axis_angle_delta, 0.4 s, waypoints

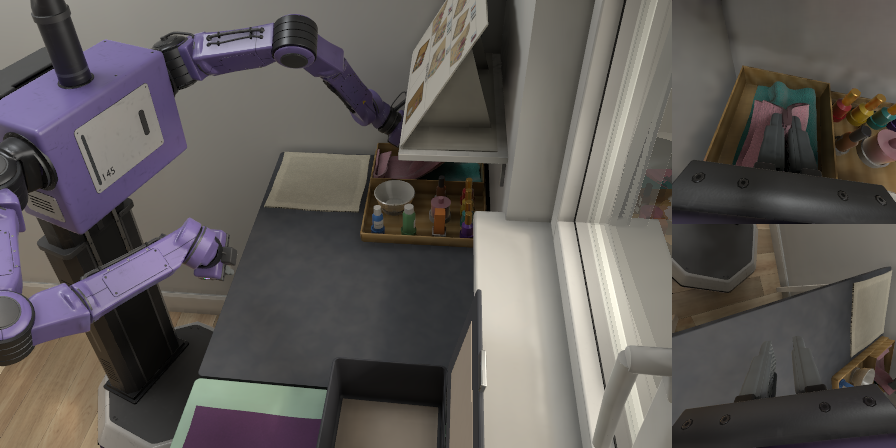R 334 -3 880, -20 54 -82, -29 76 58, 22. L 551 598 858, 77 30 -57, 36 -93 0, 8. Base. Camera 1075 -710 1829, -41 63 -66, 87 49 -7

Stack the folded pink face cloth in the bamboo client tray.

left position: 4.7 1.7 -1.6; rotation: -0.37 0.89 -0.27 3.3; gripper: 0.7
base: 0.0 0.0 0.0
